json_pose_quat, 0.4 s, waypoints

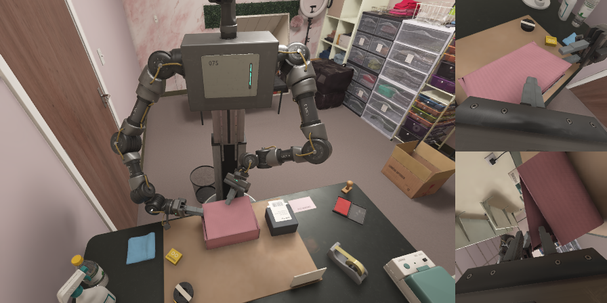R 391 -158 875, 19 97 -13, -31 -7 -95, 32. L 362 -33 899, 57 -48 -67, -64 -76 0, 0. Base. Camera 961 -57 1709, -76 3 -65, 6 100 -2
{"right": {"position": [0.391, -0.158, 0.875], "rotation": [0.658, -0.729, 0.183, 0.034], "gripper": 0.032}, "left": {"position": [0.362, -0.033, 0.899], "rotation": [0.139, 0.859, -0.313, 0.381], "gripper": 0.000}, "base": [0.000, 0.000, 0.000]}

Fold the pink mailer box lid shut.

{"right": {"position": [0.395, -0.169, 0.884], "rotation": [0.569, -0.817, 0.093, -0.022], "gripper": 0.000}, "left": {"position": [0.352, -0.035, 0.869]}}
